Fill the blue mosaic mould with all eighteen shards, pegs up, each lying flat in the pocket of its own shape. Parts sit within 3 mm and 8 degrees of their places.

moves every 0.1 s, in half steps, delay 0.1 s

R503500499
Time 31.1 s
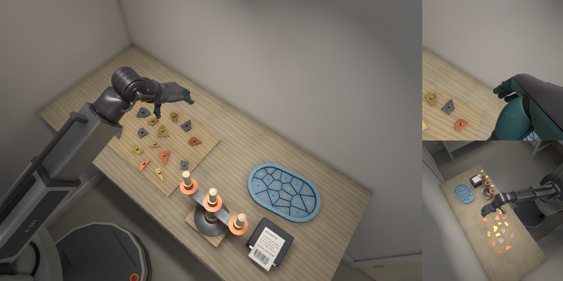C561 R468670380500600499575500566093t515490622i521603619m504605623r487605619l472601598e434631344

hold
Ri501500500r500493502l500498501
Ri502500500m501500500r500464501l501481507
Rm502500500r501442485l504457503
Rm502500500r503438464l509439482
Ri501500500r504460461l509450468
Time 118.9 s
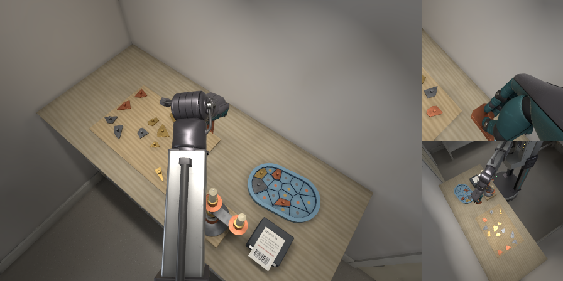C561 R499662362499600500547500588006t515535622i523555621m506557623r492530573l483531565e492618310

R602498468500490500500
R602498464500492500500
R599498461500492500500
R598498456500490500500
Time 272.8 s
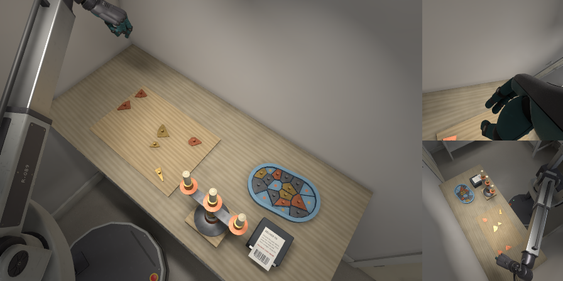C561 R416659459500600501600500497020t515530622i524565623m506565623r491531578l482532570e387614431

hold
hold
hold
hold
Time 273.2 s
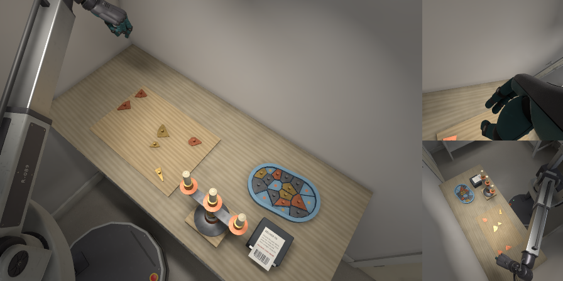C561 R416659459500600501600500497020t515530622i524565623m506565623r491531578l482532570e387614431

hold
R503512499
R504528501498502499500
R504552501498504499500
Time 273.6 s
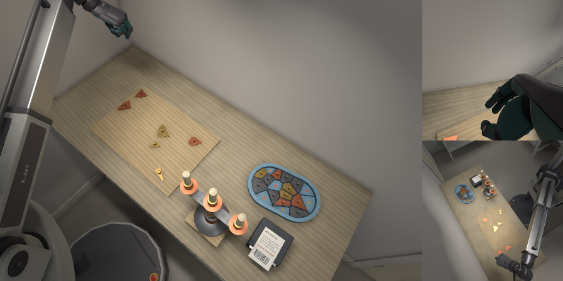C561 R416661459500600501600500497020t515530622i524565623m506565623r491531578l482532570e387615431

R504576499500504500500
R503588497500506500500
R504594495500506500500
R505596493499506502500
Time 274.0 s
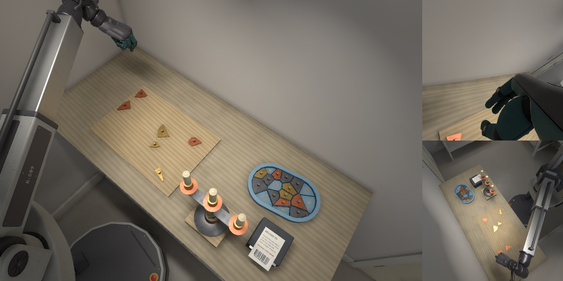C561 R417678459500600500600500493020t515530622i524565623m506565623r491531578l482532570e387629432

R503596491501506503500
R502596488502506501500
R503594486500506500500
R502594484500506500500
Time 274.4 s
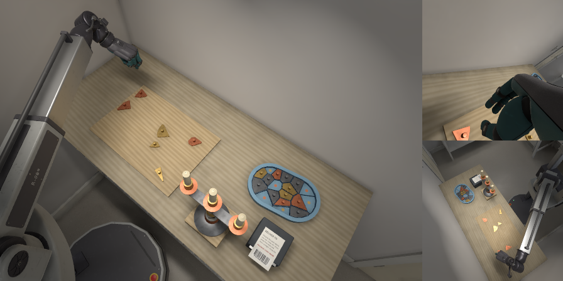C561 R417700457500600500599500488020t515530622i524565623m506565623r491531578l482532570e387648431

R502594482500506500500
R502588484500504500500
R502580488500504500500
R503558492
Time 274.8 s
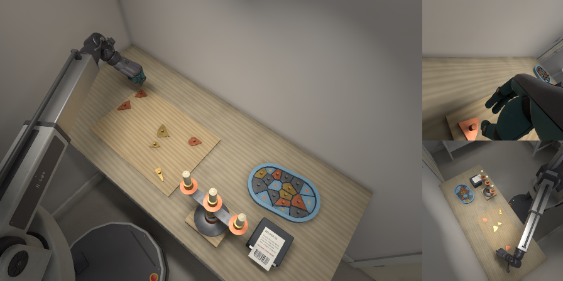C561 R417718454500600500599500485020t515530622i524565623m506565623r491531578l482532570e387666429

R501532496
R501514498
R503506499
hold
